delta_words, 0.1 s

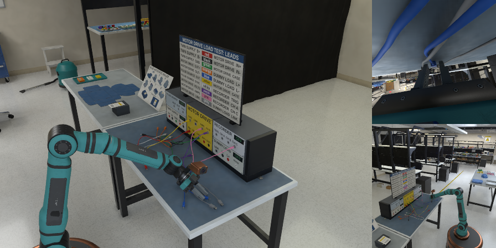R 71 1052 1258, 72 57 -40, 49 0 87, 26. Camera 1070, -1 46 89, 100 2 0

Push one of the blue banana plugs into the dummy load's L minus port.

R left 1 down 1 tipaway 0 close 26
